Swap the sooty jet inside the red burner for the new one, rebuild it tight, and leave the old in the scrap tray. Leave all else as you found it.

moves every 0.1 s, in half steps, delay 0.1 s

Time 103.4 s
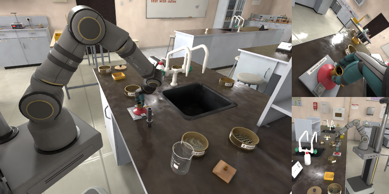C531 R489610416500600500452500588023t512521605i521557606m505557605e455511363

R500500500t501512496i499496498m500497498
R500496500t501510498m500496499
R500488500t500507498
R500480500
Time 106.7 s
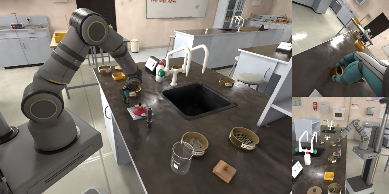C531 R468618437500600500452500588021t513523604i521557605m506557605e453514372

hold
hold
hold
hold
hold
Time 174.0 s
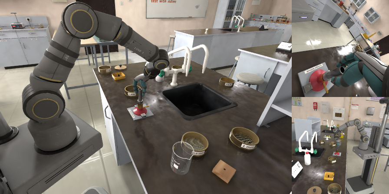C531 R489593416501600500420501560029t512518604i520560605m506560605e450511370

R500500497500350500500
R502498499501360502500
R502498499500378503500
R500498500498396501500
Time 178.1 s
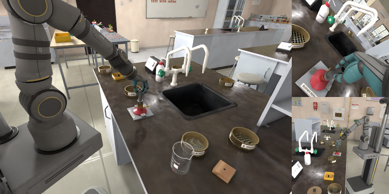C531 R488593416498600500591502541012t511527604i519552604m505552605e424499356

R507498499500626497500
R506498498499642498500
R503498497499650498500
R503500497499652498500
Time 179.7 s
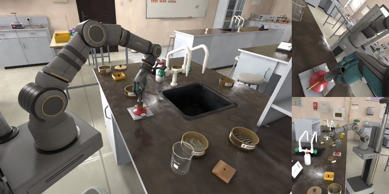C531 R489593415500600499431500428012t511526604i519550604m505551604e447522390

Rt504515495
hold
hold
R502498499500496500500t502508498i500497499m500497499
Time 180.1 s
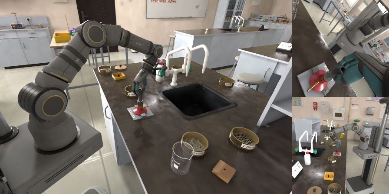C531 R489593415500600500427500431012t512526604i519551604m505551604e447523390

R502498499500490500500t500501500i500499500m500499500
R500498500500478500500t499499500i500501500m500501500
R500500500502464499500t499498500i500501500m500502500
R502500499502440499500t500498500i500502500m500502500
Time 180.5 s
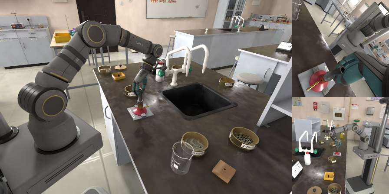C531 R489593415500600500431500428014t512525604i520552605m505552605e447523390

R500500497500418500500t500498500i500503500m500503500
R502500499500392500500t500495500i500506500m500506500
R502498499500372500500t501496500m500506500
R503498500500358500500i500504500
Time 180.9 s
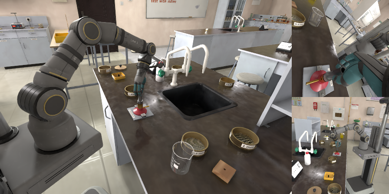C531 R489593415500600500463501407021t511522604i520555605m505555605e442520390

R501498502500350500500
R501498502500348500500i500502500
R500498500500348500500
R500498500499348498500
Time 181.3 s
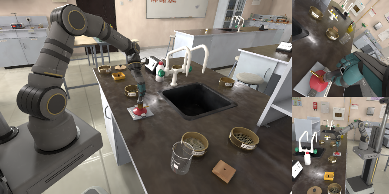C531 R489593415500600501541501409027t512519604i520559605m505560605e432510383

R500500500499348498500
R500500503500348500500
R498500501500352500500
R497500503500372500500
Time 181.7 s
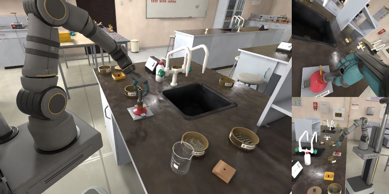C531 R490593415500600500595500469028t512519604i520560605m505560605e426501368

R497500503500394500500
R498500501500412500500
R501500502501422502500
R503498500503434500500
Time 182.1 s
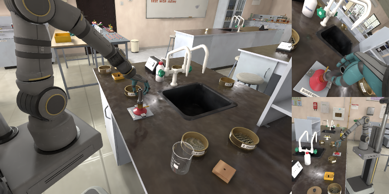C531 R489593416499600499595501532028t512519604i520560605m505560605e424499358

R503498500502444499500
R503498500500452497500
R503498500500456497500
R503500500500458500500
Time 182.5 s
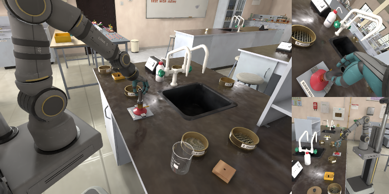C531 R489593415499600499577501564028t512519604i520560605m505560605e425498355

R503498503502458499500
R501498504502454499500
R501498504502436499500
R501498504503410500500
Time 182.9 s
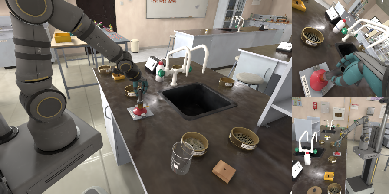C531 R489593415500600499560501580028t512519604i520560605m505560605e427499356

R503498503503386500500
R503496503503366500500
R501498502503356500500
R500498500503350500500
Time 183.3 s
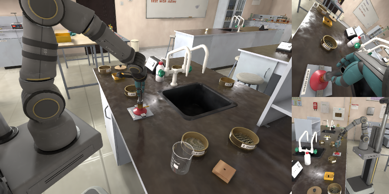C531 R489593416500600499513501599028t512519604i520560605m505560605e433501359

R499500498501348502500
R499500496501348502500
R499500496501348502500
R499500496501350502500
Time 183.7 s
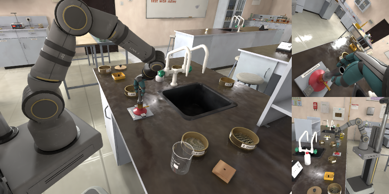C531 R489593416501600500436501577028t512519604i520560605m505560605e447508366

R500500497500350500500
R500500497498350501500
R502498499498358501500
R502498499498376501500
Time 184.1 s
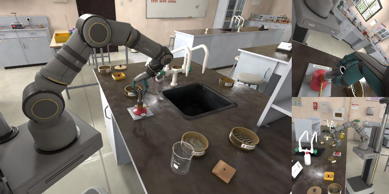C531 R489593415501600500400501494028t512519604i520560605m505560605e457519377

R500498500500394500500
R499500498500410500500e505510506
R500500500500436500500
hold
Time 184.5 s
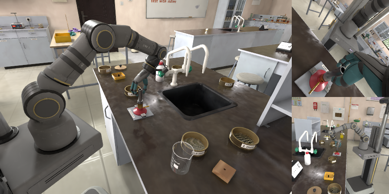C531 R488593415500600500421500439028t512519604i520560605m505560605e457522380

hold
hold
hold
hold
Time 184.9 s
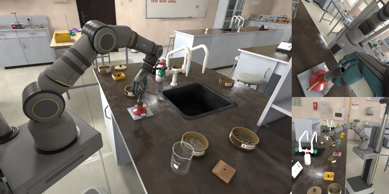C531 R489593415500600500427500431028t512519604i520560605m505560605e457522379

R500498497500504500500t500504500i500496500m500495500
R500498497500510500500i500491500m500491500
R500498497500522500500t500504500i500491500m500496500
R502500499500538500500t500504500i500497500m500495500
R500500500500560500500i500497500
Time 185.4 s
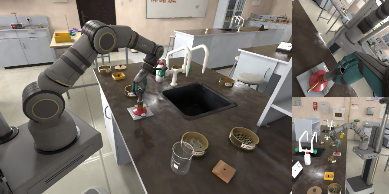C531 R489593415500600500421500439017t512523604i520552605m505553605e458522379

R500500500500582500500t500501500i500501500m500499500
R500500500500608500500t501506498i500497499m500498498
R500498500500628500500t502512496i499495498m500496497
R500498500500642500500t502513496m500495498
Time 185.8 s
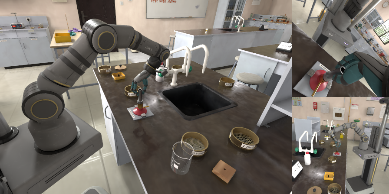C531 R489593415501600500403501477014t512525604i520551604m505551604e459521376

R500498500501650502500t502513496i499495499m500495498
R500498500501652502500i499494498m500494498
R501498502501654502500t502513496
R501498502501652502500i499494498m500494498
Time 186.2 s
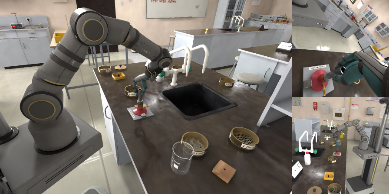C531 R489593415501600500416501555012t512526604i520550604m505551604e455513367

R501498502501652502500t503514496
R501498502500652500500
R503498500500650500500
R502498499500638500500
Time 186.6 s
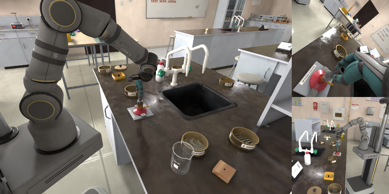C531 R489593416500600500485500599012t512525604i520550604m505550604e442504359

R502500499500626500500
R502500499500610500500
R502500499500586500500
R503500500502564499500
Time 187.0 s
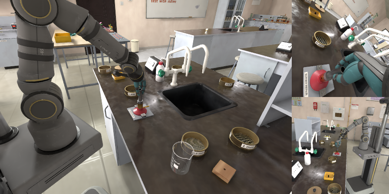C531 R489593415499600499551501586012t512526604i520551604m505551605e429499355

R501500502500548497500
R501500502499542498500
R501500502500542500500
R501500502501542502500
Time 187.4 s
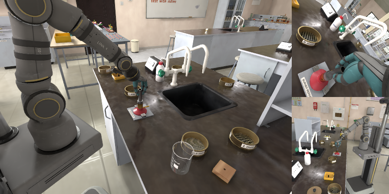C531 R489593415500600499573501568012t513527604i520551605m505551605e425499355

R503500500500544500500
R503500500500556500500
R504498502499572498500
R506498500500584497500
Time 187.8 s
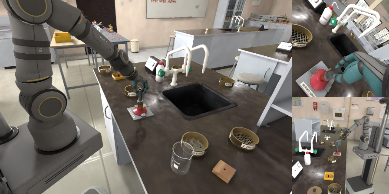C531 R489593415498600500588502547012t512527604i520551605m505551605e424499356

R506498500500602497500
R504498499500622497500
R504498499500638497500
R504500499499648498500
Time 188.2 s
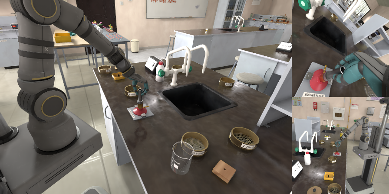C531 R489593415499600500600501493012t512526604i520550604m505550604e426500361

R502500499499652498500
R502500499497654500500
R500500497498654501500
R500500497498654501500
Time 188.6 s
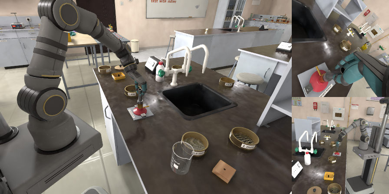C531 R489593415500600501563500422012t512525604i520549604m505550604e432506375

R500500497498652501500
R500500500498652501500
R500500500501640502500
R500500500501624502500
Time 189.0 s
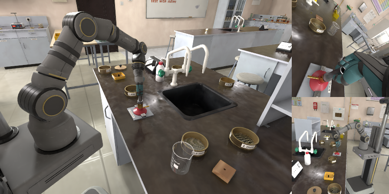C531 R489594415501600500475500403012t511525604i520550604m505550604e443518387

R502500499501608502500
R502500499500588503500e514526517
R502498499501558502500
hold
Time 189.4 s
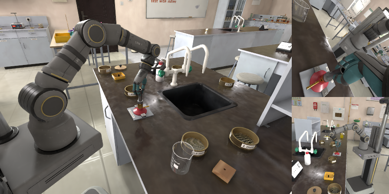C531 R489594415501600499431500428012t511525604i520549604m505550604e447522390

hold
hold
R502500499501502502500
hold
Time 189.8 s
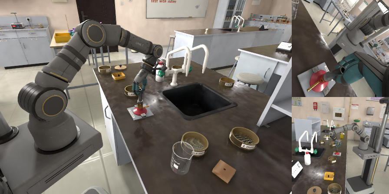C531 R489594415501600500427500431012t511525604i520550604m505550604e447522390

hold
R502498499500496500500t503509498i500497499m500497499
R500498500500490500500t500502500i500499500m500499500
R500498500500478500500t500499500i500501500m500501500
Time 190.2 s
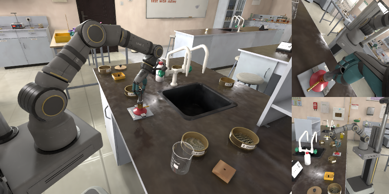C531 R489594415500600500428500431012t512525604i520550604m505551605e447523390

R500498500500462500500t500499500i500502500m500501500
R502498499500440500500t500498500i500502500m500502500
R502500499500418500500t500498500i500503500m500503500
R502500499500392500500t500494500i500506501m500508500
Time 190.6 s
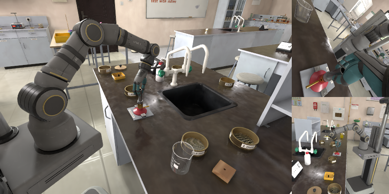C531 R489593415500600500445500416017t512523604i520552604m505552605e445522391

R502500499500372500500t501495500i500506501
R501498502500358500500t501497500i500505500
R501498502500352500500i500503500
R501498502500348500500i500502500
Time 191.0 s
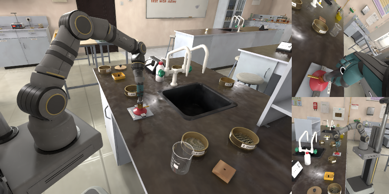C531 R489594415500600501510501401028t512518604i520558605m506560605e437515388

R501498502500348500500
R501498502500348500500
R501500502500348500500
R498500501500348500500
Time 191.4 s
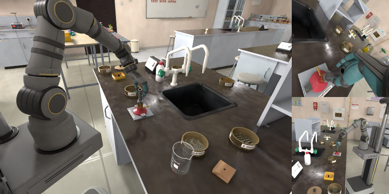C531 R489593415500600501581501441029t512518604i520560605m506560605e429505377

R498500501500352500500
R498500501500372500500
R498500501500394500500
R498500501500412500500
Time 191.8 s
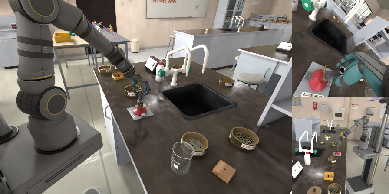C531 R489593415499600500599501514029t512518604i520560605m506560605e425499362

R498500501503422500500
R501498502502434499500
R503498500502444499500
R504498502500452497500
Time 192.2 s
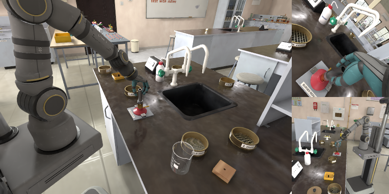C531 R489594415499600500583501556029t512518604i520560605m506560605e424498356

R504498502502456499500
R503498500500456500500
R501498502502456499500
R501498504502454499500
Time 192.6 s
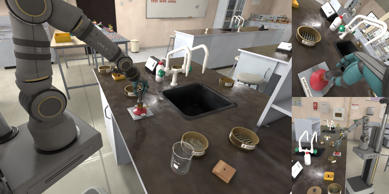C531 R489594415499600499569501572029t512518604i520560605m506560605e425499355

R501498504502436499500
R501498504503412500500
R503498503503386500500
R503498503503366500500
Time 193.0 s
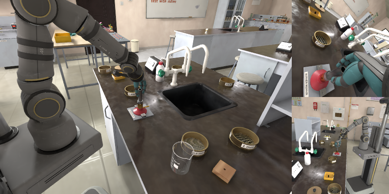C531 R489594415499600499539501592029t512518604i520560605m506560605e428499356

R501498502503356500500
R500498500503350500500
R499500498503348500500
R499500496501348502500
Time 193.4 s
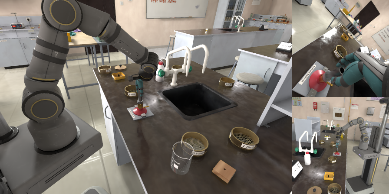C531 R489593416501600500453501588029t512518604i520560605m506560605e444506364

R499500496500348500500
R499500496498350501500
R500500497498350501500
R500500497498350501500
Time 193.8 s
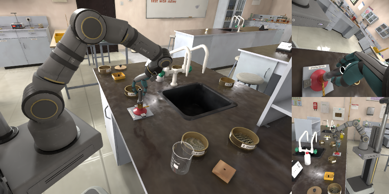C531 R489593416501600500406501534029t512518604i520560605m506560605e453513370

R502498499498358501500
R502498499500376500500e499530548
R502498499500394500500
R499500498498410501500e505510509
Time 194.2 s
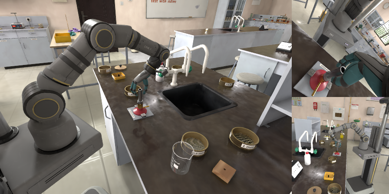C531 R489593415501600500408501460029t512518604i520560605m506560605e457521378

R500498500498436501500
hold
hold
hold
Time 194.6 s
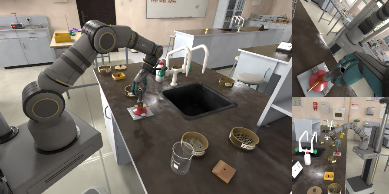C531 R489593415500600500427500432029t512518604i520560605m506560605e457522380

hold
hold
R500500497500504500500t500506500i500495500m500495500
R500500497500510500500t500511500i500490500m500490500
R500500497500522500500t501505500i500498500m500499500
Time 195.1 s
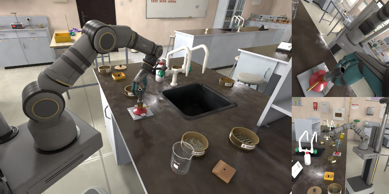C531 R489593415500600500427500432024t512521604i520557605m506558605e457522380

R502500499500538500500t500501500i500499500m500499500
R500500500500560500500t501499500i500497500m500497500
R500500500500582500500t501507498i499495499m500496499
R500498500500608500500t501513496i499493498m500494498
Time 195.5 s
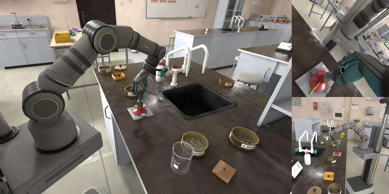C531 R489593415500600500413500450017t512523605i520553605m506553605e458522378

R500498500500628500500t502518494i499493497m499493497
R500498500500640500500t502516495i499494498
R498498501501646502500
R500496503501650502500
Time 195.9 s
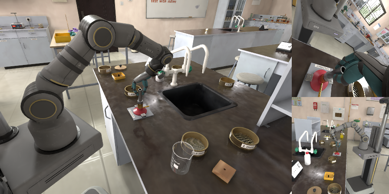C531 R489594415501600499401501516012t511526604i520550604m505551604e458518372

R500498503501650502500
R501498502500650500500t503515495
R501498502500650500500
R501498502500650500500
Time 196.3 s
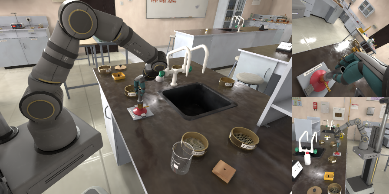C531 R489594415500600500444500583012t512526604i520550605m505551604e450508363

R501498502500648500500
R503498500500638500500
R503498500500628500500
R503500500499610498500
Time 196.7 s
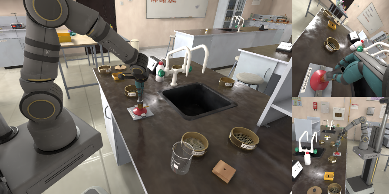C531 R489594416499600499529501596012t512526604i520550605m505551604e432500356

R503500500499586498500
R503498500502564499500
R503498500502550499500
R503498500502544499500
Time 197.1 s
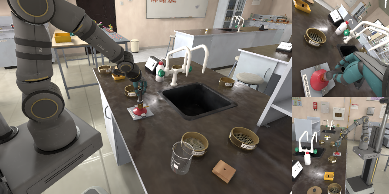C531 R489594415499600499563501578012t512527604i520551605m505551604e427499355

R503500500500542500500
R503500500500540500500
R503500500500544500500
R503498500502554499500
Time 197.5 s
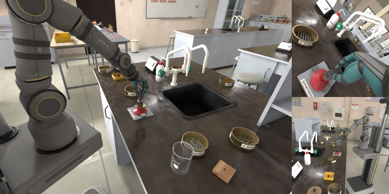C531 R489594416499600499579501562012t512527604i520551605m505551604e425498355

R504498499502564499500
R506498500500572497500
R506498500500584497500t502513496i499492497
R506498500500604497500
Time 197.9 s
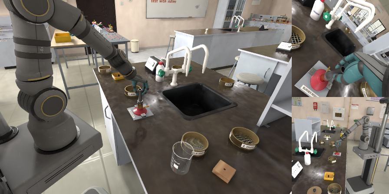C531 R489594416499600500595501532012t512527604i520551605m505551604e425498357

R504498499500612497500
R503498497500586497500
R502498499500550500500
hold
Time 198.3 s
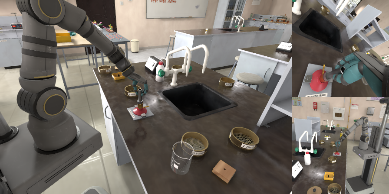C531 R489594416500600500598500480012t512526604i520550604m505550604e427500365

hold
R503500497500502500500
hold
hold
hold
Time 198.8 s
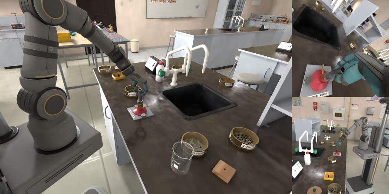C531 R489594416500600500597500475012t512526604i520550604m505550604e427501366

R503498497500516500500
R503498497500536500500
R503498497500572500500
R503498497500606500500
R503500497500630500500
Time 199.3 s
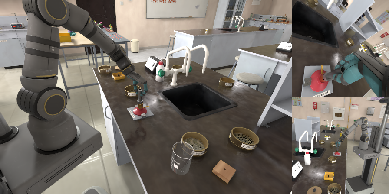C531 R489594416500600500589500454012t512526604i520550604m505550604e430503372

R500500497500640500500t502516495i498495499m500496499e551556577
R500500497498644501500
R500500497498646501500
R500500497498646501500
